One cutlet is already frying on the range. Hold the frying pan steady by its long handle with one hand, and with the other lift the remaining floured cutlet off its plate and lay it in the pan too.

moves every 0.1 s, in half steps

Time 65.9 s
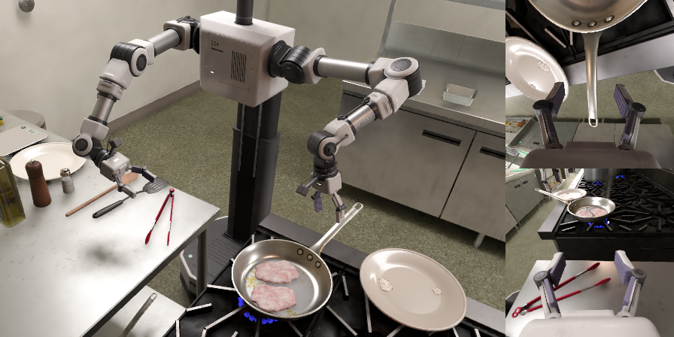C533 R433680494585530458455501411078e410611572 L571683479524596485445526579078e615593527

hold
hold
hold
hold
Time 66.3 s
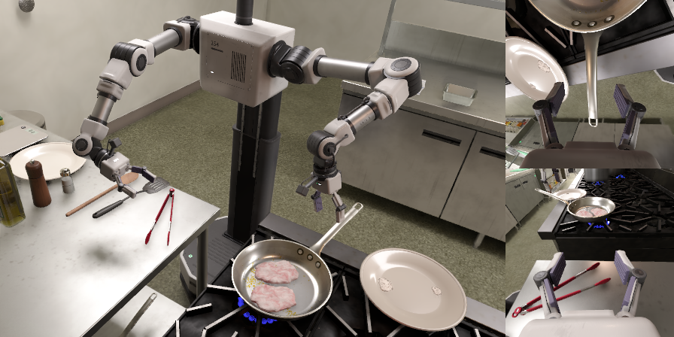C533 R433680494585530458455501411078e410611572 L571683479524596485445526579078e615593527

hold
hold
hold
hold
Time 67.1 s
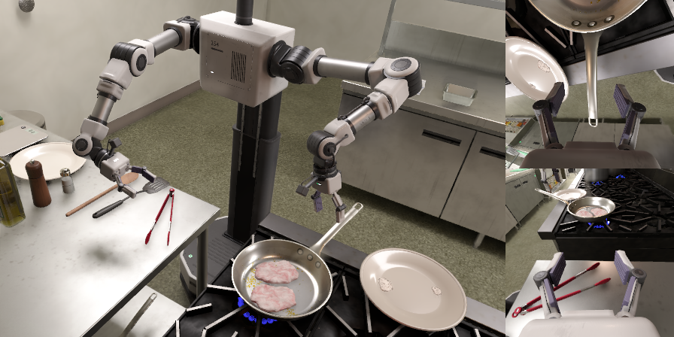C533 R433680494585530458455501411078e410611572 L571683479524596485445526579078e615593527

hold
hold
hold
hold
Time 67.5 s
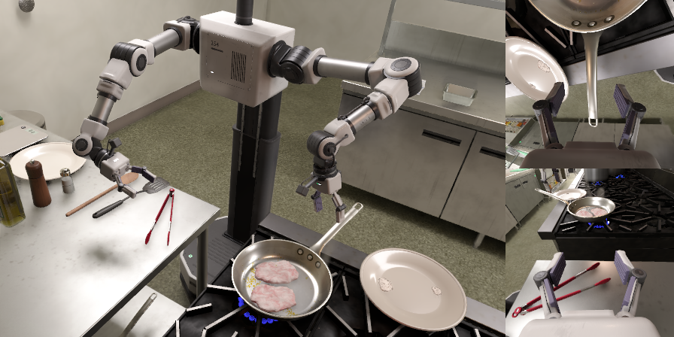C533 R433680494585530458455501411078e410611572 L571683479524596485445526579078e615593527

hold
hold
hold
hold
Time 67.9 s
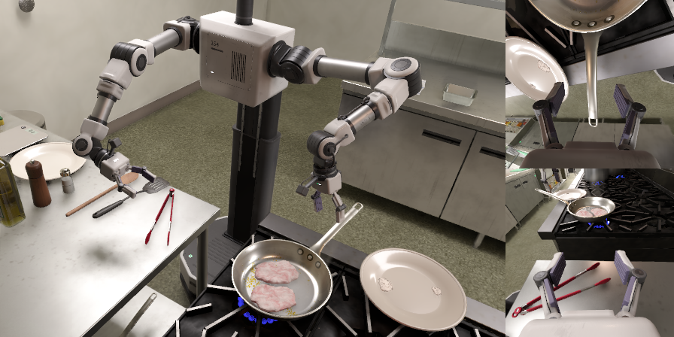C533 R433680494585530458455501411078e410611572 L571683479524596485445526579078e615593527

hold
hold
hold
hold
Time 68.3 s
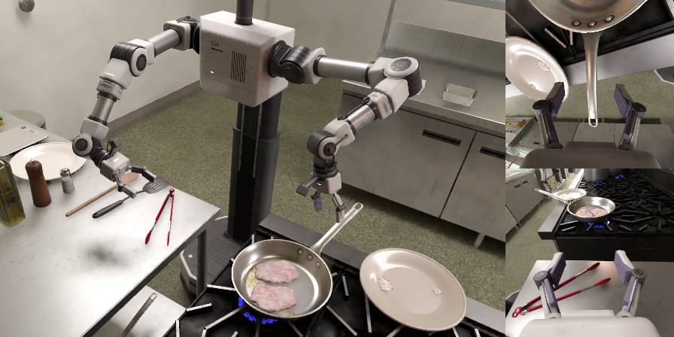C533 R433680494585530458455501411078e410611572 L571683479524596485445526579078e615593527

hold
hold
hold
hold
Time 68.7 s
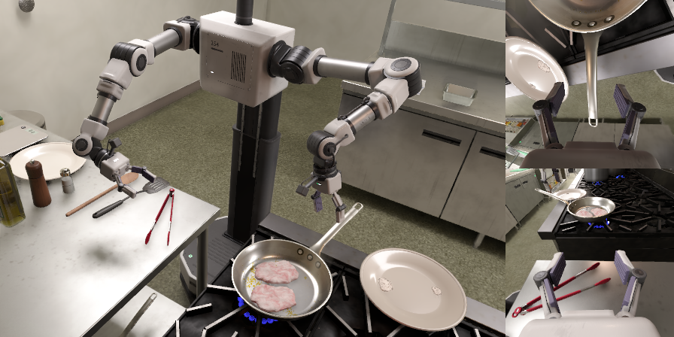C533 R433680494585530458455501411078e410611572 L571683479524596485445526579078e615593527

hold
hold
hold
hold
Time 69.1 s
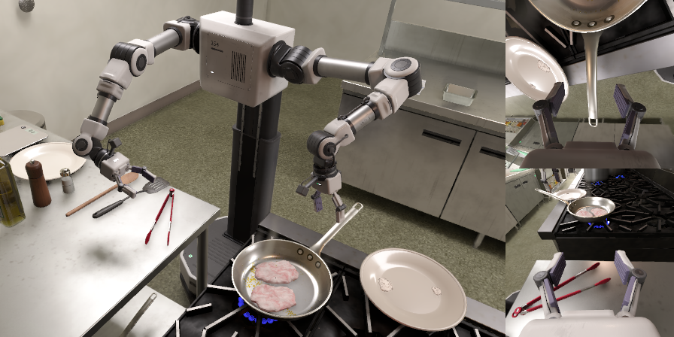C533 R433680494585530458455501411078e410611572 L571683479524596485445526579078e615593527

hold
hold
hold
hold
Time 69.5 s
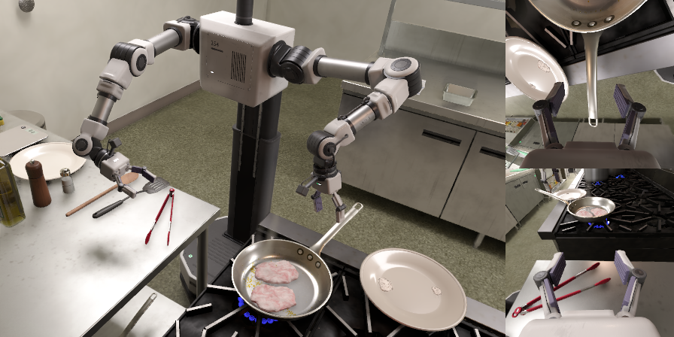C533 R433680494585530458455501411078e410611572 L571683479524596485445526579078e615593527

done
